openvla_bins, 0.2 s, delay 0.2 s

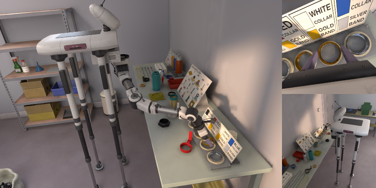R 414 279 1154, 57 73 38, -1 47 -88, 75. Base. Camera 1669, -8 -88 -46

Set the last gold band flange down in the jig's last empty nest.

128 133 132 128 128 128 166 128 128 128
